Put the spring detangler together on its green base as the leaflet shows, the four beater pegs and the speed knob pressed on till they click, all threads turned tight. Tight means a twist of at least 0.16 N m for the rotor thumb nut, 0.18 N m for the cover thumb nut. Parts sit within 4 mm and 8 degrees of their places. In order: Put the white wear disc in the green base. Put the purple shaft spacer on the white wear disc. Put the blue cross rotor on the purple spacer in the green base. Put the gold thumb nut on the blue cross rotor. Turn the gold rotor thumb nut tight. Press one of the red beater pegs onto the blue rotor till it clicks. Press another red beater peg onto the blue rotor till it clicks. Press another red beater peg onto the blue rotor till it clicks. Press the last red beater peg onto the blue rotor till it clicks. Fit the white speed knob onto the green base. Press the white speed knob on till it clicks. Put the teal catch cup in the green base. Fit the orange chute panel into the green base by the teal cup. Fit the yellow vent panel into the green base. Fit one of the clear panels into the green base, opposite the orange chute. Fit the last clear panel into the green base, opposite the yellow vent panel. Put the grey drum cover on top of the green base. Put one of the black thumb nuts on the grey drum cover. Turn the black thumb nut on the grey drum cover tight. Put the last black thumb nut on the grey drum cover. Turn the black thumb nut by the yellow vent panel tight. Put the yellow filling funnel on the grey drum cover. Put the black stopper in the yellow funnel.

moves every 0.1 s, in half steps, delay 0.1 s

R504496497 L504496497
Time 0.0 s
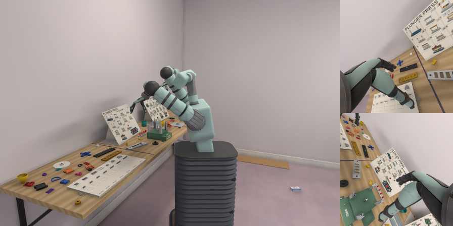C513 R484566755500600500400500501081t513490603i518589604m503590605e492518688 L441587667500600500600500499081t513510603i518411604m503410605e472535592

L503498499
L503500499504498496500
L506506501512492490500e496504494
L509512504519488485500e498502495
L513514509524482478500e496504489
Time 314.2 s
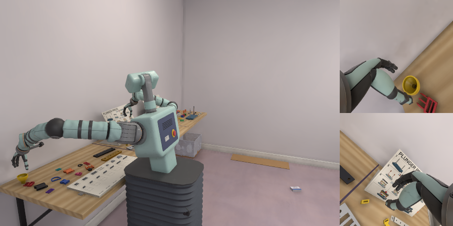C513 R415603704500600500414500551035t512516604i520563605m505563605e504586707 L291642553500600500592500461075t513504604i520417605m506417605e370571506

L502550501502500501500
L503540499
L504526500
L503512499
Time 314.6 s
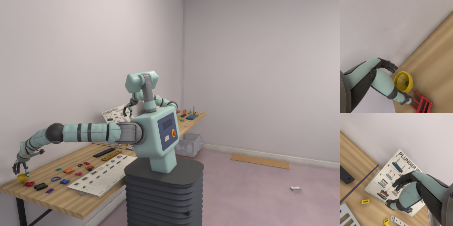C513 R415603704500600500414500551035t512516604i520563605m505563605e504586707 L291653553500600500592500460075t513504604i520417605m506417605e369577507

hold
hold
hold
L504494500
Lt500496500i500504500m500503500
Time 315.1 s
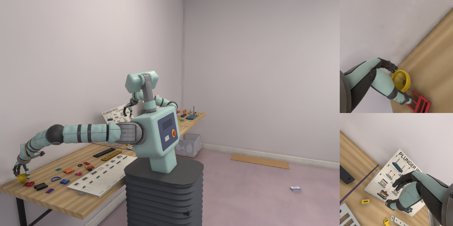C513 R415603704500600500414500551035t512516604i520563605m505563605e504586707 L291654553500600500592500461075t513504604i520417605m506417605e369578508

L504494497500498500500t500494500i500506500m500505500
L504496497t500494500
Lt500494500i500506500m500505500
Lt500494500i500506500m500505500
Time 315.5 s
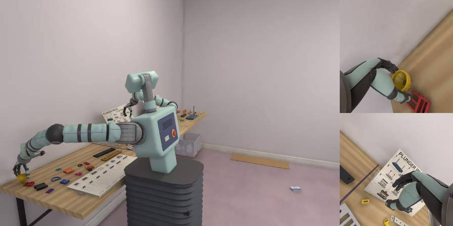C513 R415603704500600500414500551035t512516604i520563605m505563605e504586707 L291654553500600500592500461065t513499604i520422605m506421605e369578508

Lt500494500i500506500m500505500
Lt500494500i500506500m500505500
Lt500495500i500506500m500505500
Lt500495500i500505500m500505500
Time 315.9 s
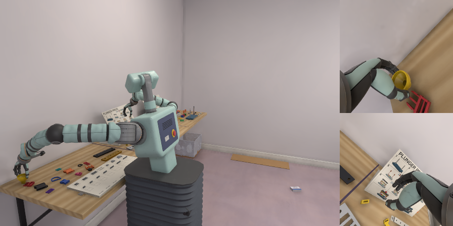C513 R415603704500600500414500551035t512516604i520563605m505563605e504586707 L291654553500600500592500461052t513493604i520429605m506427605e369578508

Lt500501500i501500500m500505500
Lt500496500i500501500m500501500
Lt500491500i500503500m500502500
Lt501486499i499506500m500503499
Lm500504499
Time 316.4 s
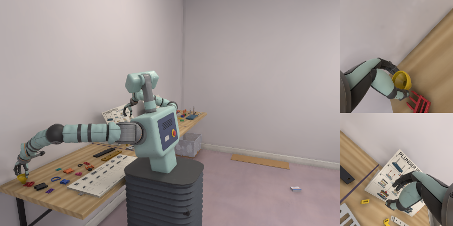C513 R415603704500600500414500551035t512516604i520563605m505563605e504586707 L291654553500600500592500461049t513492605i520431605m506429606e369578508

Li499507500m499506499
hold
Lt500489499
Lm500506499
hold
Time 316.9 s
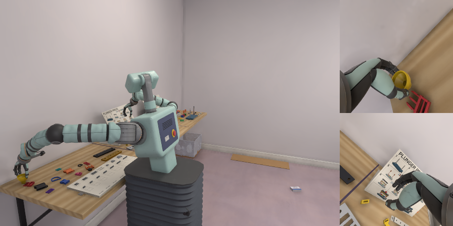C513 R415603704500600500414500551035t512516604i520563605m505563605e504586707 L291654553500600500592500461048t513491604i520431606m505430605e369578508

R502498496t500499500i500501500m500501500 L503494499
R496504480500494500500 L503484499
R488512461500488500500 L503468499
R479520438500482500500 L503448499
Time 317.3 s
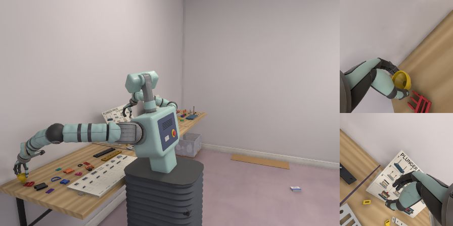C513 R413605700500600500412500547036t512515604i520564605m505564605e502586707 L291651553500600500592500461048t513491604i520431606m505430605e369576507

R473528420500476500500e455530505 L505432498e505462494
R470532412499474502500e441542502 L513424493
R468532411499472502500e436544499 L526424488
R468532408499472502500e431546495 L542430478
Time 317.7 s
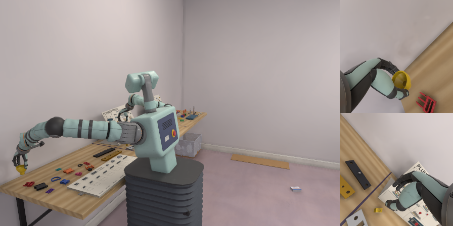C513 R408611685500600501405500533036t512515604i520564605m505564605e495591708 L293638552500600500592501461048t513491604i520431606m505430605e371568504

R468532406499472502500e428548489 L558434469
R468532406498472499500e425550485 L571434461
R468532408498472499500e424550478 L576434460
R467532410499472502500e427550472 L576436460
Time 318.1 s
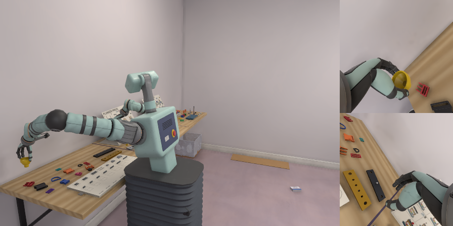C513 R400619665501600501401501512036t512515604i520564605m505564605e479600706 L306624546499600500592501461048t513491604i520431606m505430605e379557491

R469534409499474502500e429550467 L576436460
R468534411499474502500e430550461 L576436460
R467532410499472502500e434548454 L576434460
R468532411497472501500e438546449 L576434460
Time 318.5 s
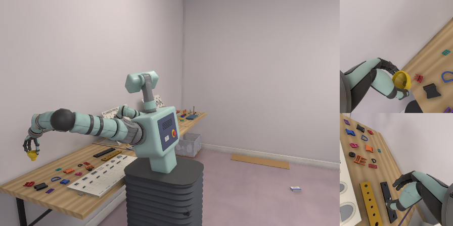C513 R392627645500600501400500492036t512515604i520564605m505564605e463610699 L322610537499600501592501461048t513491604i520431606m505430605e392553476

R470534412498472499500e442544446 L575436461
R468534411500474500500e446542442 L566444466
R468532411499474502500e450538439 L554452471
R468534412499472502500 L541464480
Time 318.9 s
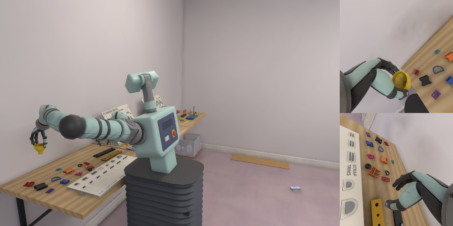C513 R385635625501600501404501471036t512515604i520564605m505564605e450619687 L336598529499600501592501461048t513491604i520431606m505430605e406556464

R468534412499472502500 L529476487
R468532412497474501500 L516484495
R470532416497474501500 L507492499
R474528427499478502500
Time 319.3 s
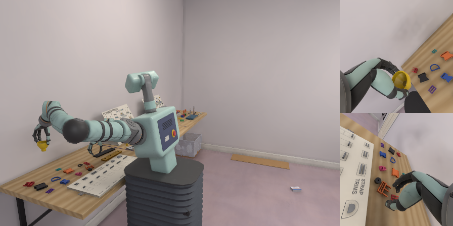C513 R377644603501600501414501450036t512515604i520564605m505564605e438625670 L341594526500600501592500461048t513491604i520431606m505430605e410559460

R477524439499482502500
R484516456497486501500
R492508471497490501500
R497502487
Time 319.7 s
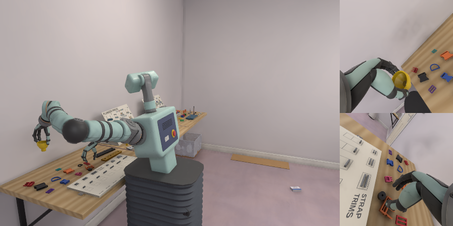C513 R373648592501600501419501441036t512515604i520564605m505564605e434626663 L341594526500600500592500461048t513491604i520431606m505430605e410558460

hold
R502498501499500502500
hold
hold
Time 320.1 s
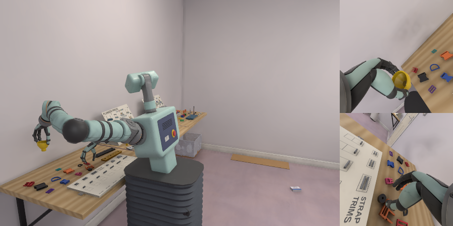C513 R372648591500600500420500440036t512515604i520564605m505564605e433626662 L341594526500600500592500461048t513491604i520431606m505430605e410558460

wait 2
R503496504 L504496502
R502496505
hold
L504496502
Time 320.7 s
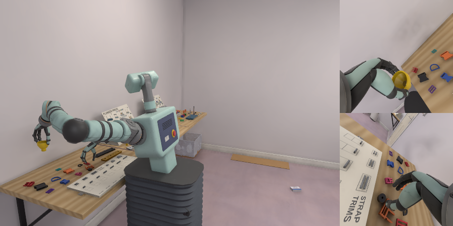C513 R372648592500600500420500440036t512515604i520564605m505564605e433626662 L341594526500600500592500461048t513491604i520431606m505430605e410558460

R502498501
hold
R502506501
R503522499
R504538500e517526488
R504550500
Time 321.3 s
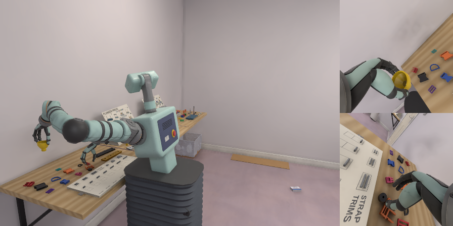C513 R372651592500600500420500440036t512515604i520564605m505564605e434628662 L341594526500600500592500461048t513491604i520431606m505430605e410558460

R503546499
R503534499
R504520502
hold
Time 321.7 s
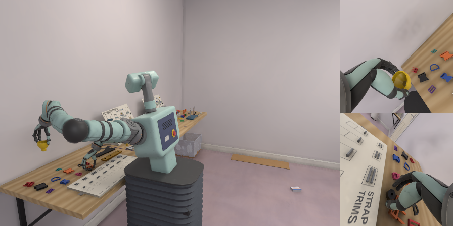C513 R372661591500600500420500440036t512515604i520564605m505564605e438633660 L341594526500600500592500461048t513491604i520431606m505430605e410558460

R502498501 Lt499489499
hold
hold
Rt500505500i500496500m500495500
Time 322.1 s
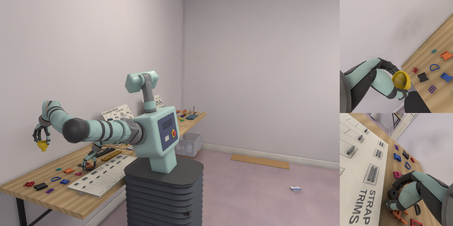C513 R372662591500600500420500440036t512515604i520564605m505564605e439633660 L341594526500600500592500461048t511491604i520431606m505430605e410558460

hold
Ri500496500
Rt500503500i500496500m500495500
Rt500503500i500496500m500495500
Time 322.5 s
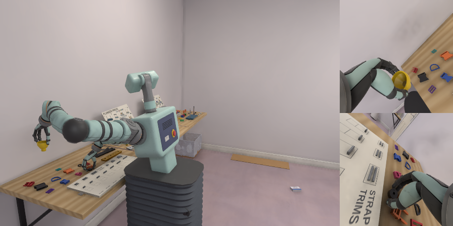C513 R372662591500600500420500440028t512519604i520560605m505560605e439633660 L341594526500600500592500461048t511491604i520431606m505430605e410558460

Ri500496500
Rt500503500i500496500m500495500 Lt502489499
Rt500503500i500496500m500495500
Rt500499500i500496500m500501500
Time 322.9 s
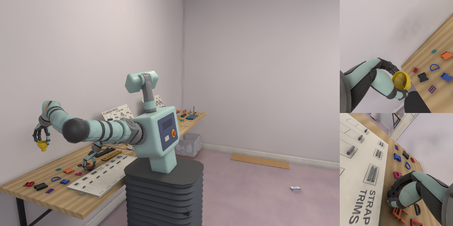C513 R372662591500600500420500440021t512521604i520555605m505554605e439633660 L341594526500600500592500461048t512491604i520431606m505430605e410558460

Rt500503500i499500500m500499499
Rt501507498i499499499m500498498
Rt501507499m500497499
hold
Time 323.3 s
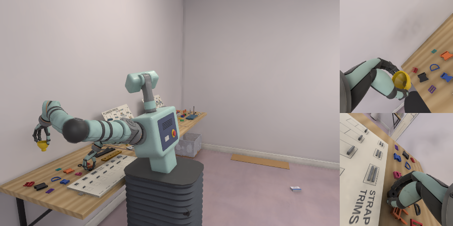C513 R372662591500600500420500440021t512521604i520555605m505554605e439633660 L341594526500600500592500461048t512491604i520431606m505430605e410558460

Ri500497500
Rt500504499m500497499
hold
Rt500505499
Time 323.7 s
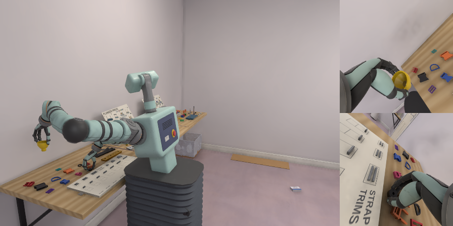C513 R372662591500600500420500440020t513522604i520555605m505554605e439633660 L341594526500600500592500461048t512491604i520431606m505430605e410558460

R502490501
R502476501
R502456501
R504434502m500497499
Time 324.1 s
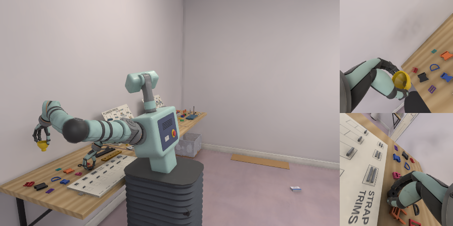C513 R372659591500600500420500440020t512522604i520555605m505554605e437631660 L341594526500600500592500461048t512491604i520431606m505430605e410558460

R496420507500502500500
R486412515500506500500t501506499
R475410528498508499500t501507499i500496499m500496499
R463414539500510500500
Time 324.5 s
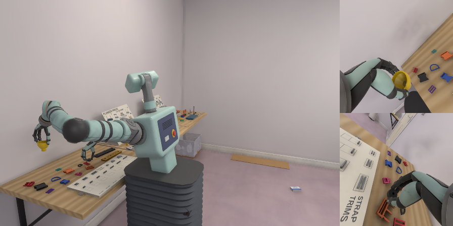C513 R371644593500600500419500442020t512522604i520555605m506554605e432624662 L341594526500600500592500461048t512491604i520431606m505430605e410558460

R454418548500512500500
R452418552500514500500
R456420548500514500500
R462430541500512500500e480454499
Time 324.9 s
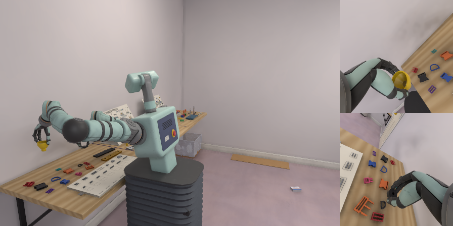C513 R361626603500600500414500449019t513522605i521554605m506553605e426611665 L341594526500600500592500461048t512491604i520431606m505430605e410558460

R468444533499508502500
R479460523501506503500
R490476515
R498488508500502500500
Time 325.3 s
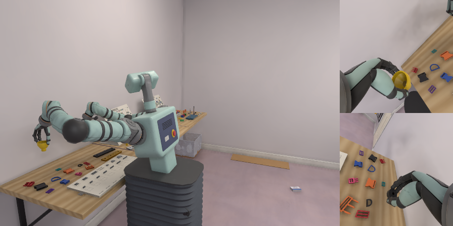C513 R353614610500600500411500455019t513522605i521554605m506553605e423603665 L341594526500600500592500461048t512491604i520431606m505430605e410558460

hold
hold
R503498499
B500499500
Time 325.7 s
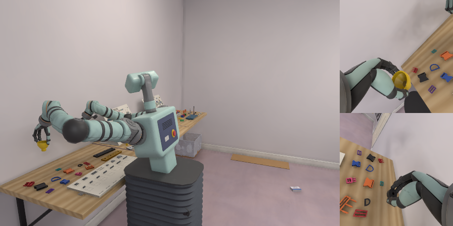C513 R353613611500600500410500456019t513522605i521554605m506553605e423602666 L341594526500600500592500461048t512491604i520431606m505430605e410558460

B499495500
B497489500
B496483500
B494478500
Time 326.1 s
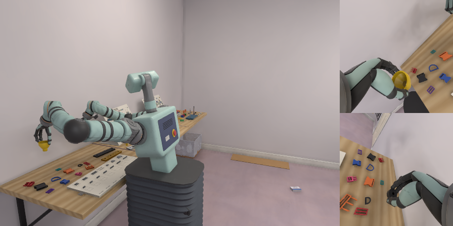C513 R354613613501600500410500456019t513522605i521554605m506553605e424602668 L343594528500600501592500461048t512491604i520431606m505430605e412558462

B493473500
B492467500
B490462500
B489457500
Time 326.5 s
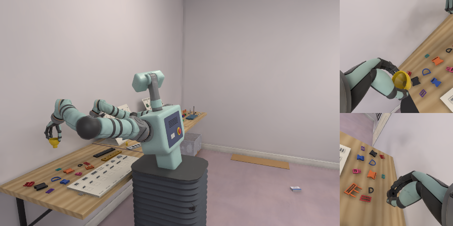C513 R362613624500600500410500456019t513522605i521554605m506553605e431602677 L351594539500600501592500461048t512491604i520431606m505430605e419558472

R505496503 B488452500
B487448500
B486445500
B485442500
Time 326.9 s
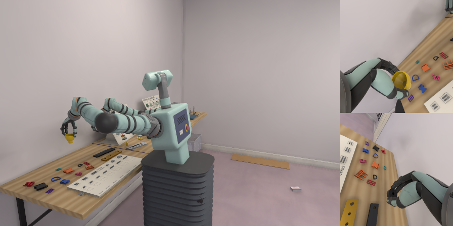C513 R376613642500600500410500456019t513522605i521554605m506553605e444602694 L364594557500600500592500461048t512491604i520431606m505430605e432558489

B485439500
B484435500
B483433500
B483432500
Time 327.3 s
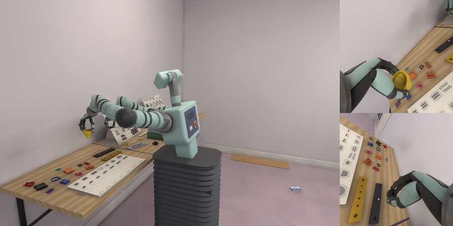C513 R393613664500600500410500456019t513522605i521554605m506553605e461602716 L381594580500600501592500461048t512491604i520431606m505430605e448558511

B482430500
B482429500
B482429500
B482430500
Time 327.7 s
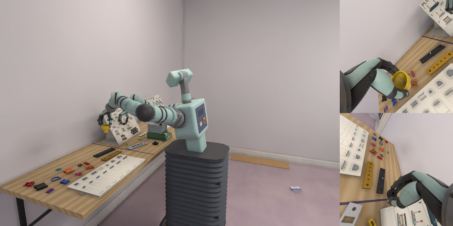C513 R415613693500600500410500456019t513522605i521554605m506553605e484602748 L403594609500600500592500461048t512491604i520431606m505430605e472558543

B482430500
B483431500
B483433500
B484435500
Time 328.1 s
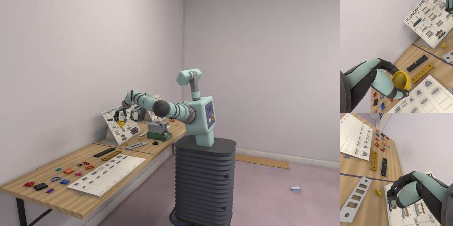C513 R431613715500600500410500456019t513522605i521554605m506553605e499602767 L420594631500600500592500461048t512491604i520431606m505430605e487558562

B484437500
Lm501505500 B485440500
B486443500
B486446500
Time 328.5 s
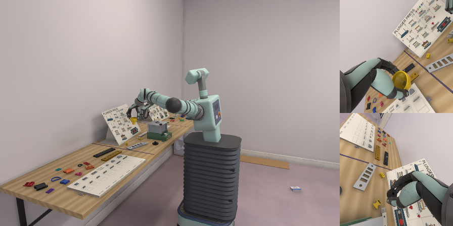C513 R448613737500600500410500456019t513522605i521554605m506553605e516602790 L437594653500600500592500461048t512491604i520431606m506430606e504558584

B487451500
B489456500
B490460500
B491464500
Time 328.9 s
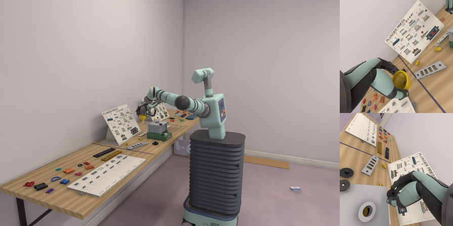C513 R462613757500600500410500456019t513522605i521554605m506553605e532602811 L451594672500600500592500461048t512491604i520431606m506430606e520558606

B492469500
Rt502508499i499496499m500497500 B494475500
B495481500
B496486500
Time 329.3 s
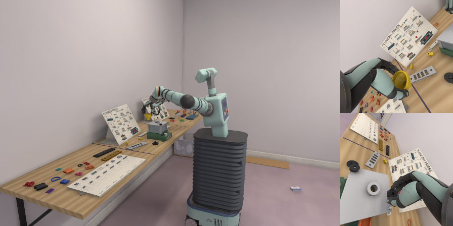C513 R469613766500600499410500456019t513522605i521554605m506554606e538602819 L458594681500600500592500461048t512491604i520431606m506430606e526558614

B498492500
Rt500505498i499497499m499498499
hold
hold
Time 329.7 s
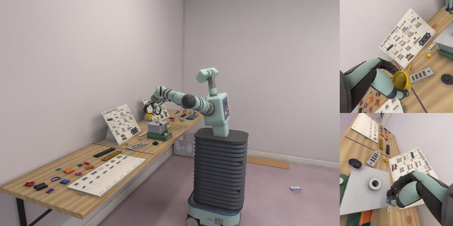C513 R471613768500600500410500456020t513522605i520554605m505553606e541602822 L459594683500600500592500461048t512491604i520431606m506430606e528558617

Rm500498499 Lt502488499m499505499
hold
hold
hold
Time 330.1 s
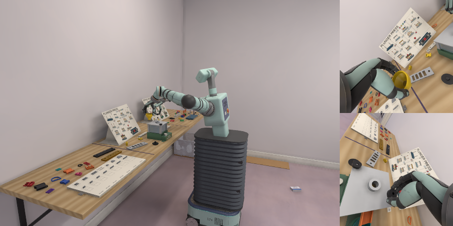C513 R471613768500600500410500456020t513522604i520554605m505553606e541602822 L459594683500600500592500461048t513491604i520431606m505430606e528558617

hold
R493502510500504500500
R482506522500506500500
R477512529500508500500
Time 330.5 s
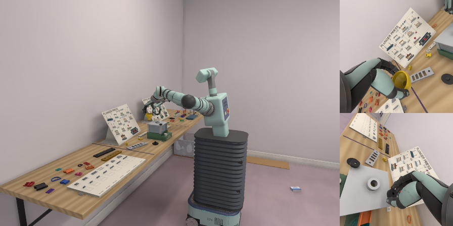C513 R469614769501600500410500457020t513522604i520554605m505553606e541602822 L459594683500600501592500461048t513491604i520431606m505430606e528558617

R476518530500508500500
R481526524501506503500
R488530516501506503500
R496528509t500505499
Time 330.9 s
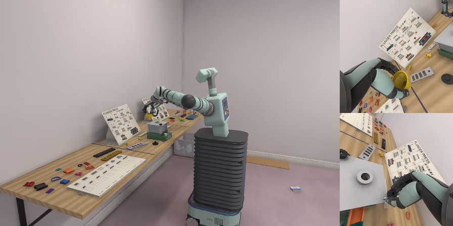C513 R464619774500600500408500462020t513522604i520554605m505553606e541603822 L459594683500600500592500461048t513491604i520431606m505430606e528558617

R501520503
R503508499
hold
Lt500488499i500506499
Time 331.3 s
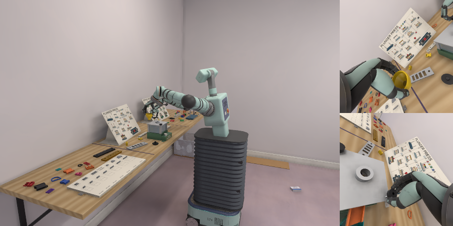C513 R463623775500600500407500463020t513522604i520554605m505553606e542606822 L459594683500600500592500461048t513491604i520431606m505430606e528558617

hold
R504498502
R502502501
R501506503
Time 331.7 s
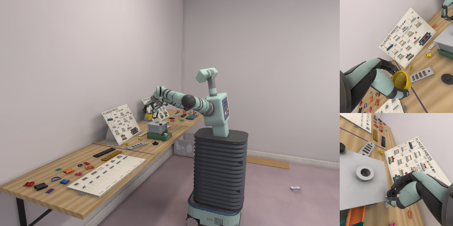C513 R463624775500600500407500463020t513522604i520554605m505553606e542606822 L459594683500600500592500461048t513491604i520431605m505430606e528558617

R502504501
R502502501
R502502501
R504504502
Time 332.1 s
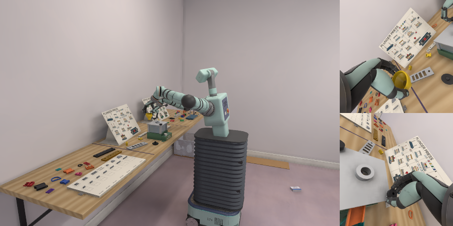C513 R463625775500600500407500463020t513522604i520554605m505553606e542607822 L459594683500600500592500461048t513491604i520431605m505430606e528558617

hold
hold
hold
R503502499t499507499m500497499
R503506499500506500500t499508499i499496499m500496499
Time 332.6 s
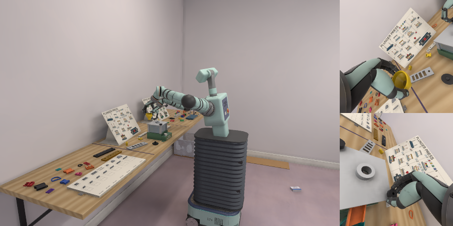C513 R463627775500600500407500463020t513522604i520554605m505553606e542608822 L459594683500600500592500461048t513491604i520431605m505430606e528558617

R504504502500538500500
R504500502500574500500t501509498
R503500504500594500500t502509498i500496499m500496498
R503500504500602500500t503510498i500495499m500495498e477498448
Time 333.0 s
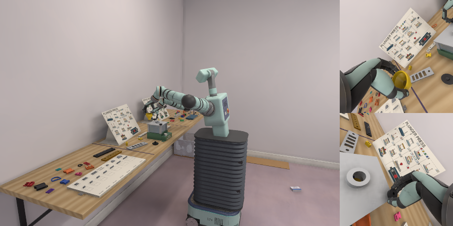C513 R463627775500600500400500499018t510523604i520554605m505553606e542608821 L459594683500600500592500461048t513491604i520431605m505430606e528558617

R505500503502602501500t503511497
R504498500502590501500t502508498i499496499m500496499e473476442
R504498502502554501500t500503500i499499500m500499500
R504498502502520501500t500499500i500501500m500501500
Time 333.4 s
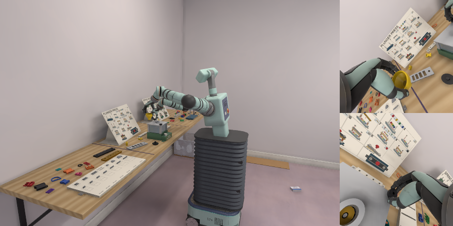C513 R463627775500600499422500563018t511523604i520554605m506553606e537605810 L459594683500600500592500461048t513491604i520431605m505430606e528558617

Rt500499500i500502500
Rt500498500i500502500m500502500
Rt501497500i500503500m500503500
Rt501494500i500506500m500507500
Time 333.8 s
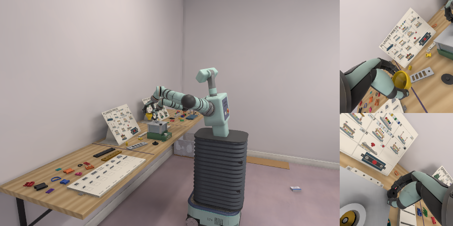C513 R463627775500600500425500566022t510521605i520556605m506555606e536604808 L459594683500600500592500461048t513491604i520431605m505430606e528558617

Ri500506500m500508500
R504496502t501497500
Rt501499500
hold
